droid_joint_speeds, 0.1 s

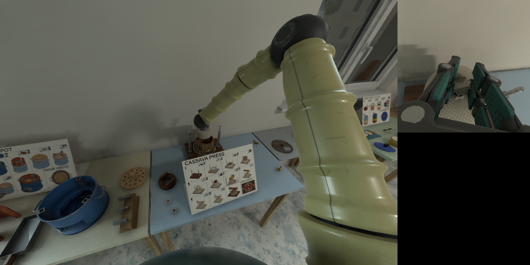R joints 129 11 23 102 51 42 129, 924 -164 256, 77 -21 -61, -27 -96 0, 24. Torso joints 656. Base. Camera 137 -13 779, 79 -11 -60, -14 -99 0

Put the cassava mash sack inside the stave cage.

[-0.02, 0.03, 0.03, 0.14, -0.17, 0.22, 0.18, 1.00, 0.007, 0.000, 0.000, 0.00]
